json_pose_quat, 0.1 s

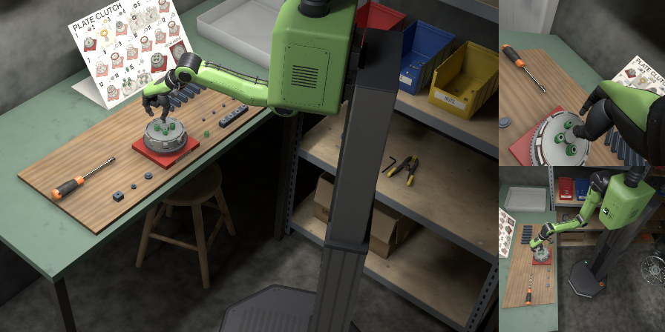R 502 -220 994, 0 0 -100, 98 -20 0, 12, tips 15 27 124, 15 66 125, 6 43 74, -10 40 66. Base. Camera -66 1304 2317, 13 -71 -69, -98 -21 4
{"arm": {"position": [0.502, -0.220, 0.994], "rotation": [0.001, -0.776, -0.631, 0.000], "gripper": 0.012, "thumb": [0.015, 0.027, 0.124], "index": [0.015, 0.066, 0.125], "middle": [0.006, 0.043, 0.074], "ring": [-0.010, 0.040, 0.066]}, "base": [0.000, 0.000, 0.000]}

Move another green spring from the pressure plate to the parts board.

{"arm": {"position": [0.502, -0.218, 0.988], "rotation": [0.009, -0.773, -0.634, 0.005], "gripper": 0.013, "thumb": [0.015, 0.028, 0.124]}}
